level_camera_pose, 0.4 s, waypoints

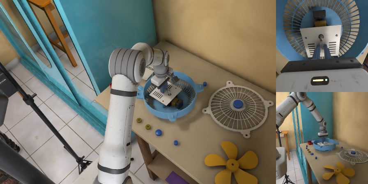R -33 1024 807, 0 100 1, -68 0 -73, 13. Camera 1095, -12 78 61, 99 16 0
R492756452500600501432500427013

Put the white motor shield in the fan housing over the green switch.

R492760452500600501432500427000
